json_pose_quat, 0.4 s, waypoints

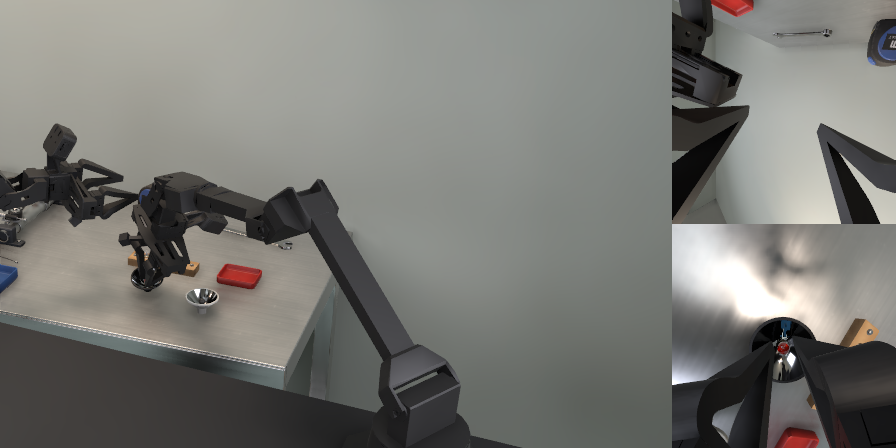R 403 66 29, 15 27 -95, 63 71 30, 19. L 461 139 161, 75 -66 -10, 66 74 9, 66. Camera -973 -595 891, 87 22 -44, 28 -96 8
{"right": {"position": [0.403, 0.066, 0.029], "rotation": [0.026, 0.345, 0.926, 0.154], "gripper": 0.019}, "left": {"position": [0.461, 0.139, 0.161], "rotation": [0.637, 0.292, 0.682, -0.208], "gripper": 0.066}}

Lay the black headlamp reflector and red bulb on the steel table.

{"right": {"position": [0.395, 0.053, 0.068], "rotation": [0.027, 0.345, 0.925, 0.158], "gripper": 0.033}}
